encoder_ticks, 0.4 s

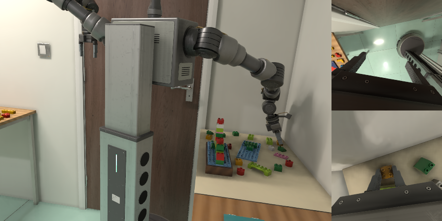R joints 68 38 -100 53 -60 -25 -2, 595 -523 21, 14 -40 -91, -95 -32 0, 30. L joints 44 140 -39 139 -72 33 110, 140 545 426, 0 0 -100, 0 -100 0, 110. Torso joints 800. Base. Camera -896 -687 496, 82 52 -24, 55 -84 6
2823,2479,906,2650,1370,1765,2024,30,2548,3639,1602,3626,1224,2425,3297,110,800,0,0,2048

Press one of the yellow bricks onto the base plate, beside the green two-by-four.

2876,2549,907,2826,1305,1745,1991,0,2548,3639,1602,3627,1224,2425,3297,110,800,0,0,2048
